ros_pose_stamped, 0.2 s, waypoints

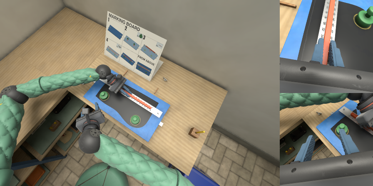R 583 321 202, 32 76 -57, 92 -39 0, 55. L 794 277 48, 11 -80 -58, -99 -14 0, 14. Camera 647 24 820, 24 25 -94, 67 -74 -2
right_pose: {position: {x: 0.5829, y: 0.3214, z: 0.2021}, orientation: {x: -0.738, y: -0.488, z: -0.387, w: 0.258}}
right_gripper: {position: 0.0552}
left_pose: {position: {x: 0.7938, y: 0.2774, z: 0.0476}, orientation: {x: 0.673, y: -0.582, z: 0.344, w: 0.299}}
left_gripper: {position: 0.0136}

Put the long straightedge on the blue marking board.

left_pose: {position: {x: 0.7940, y: 0.2777, z: 0.0427}, orientation: {x: 0.673, y: -0.582, z: 0.344, w: 0.299}}
left_gripper: {position: 0.0000}
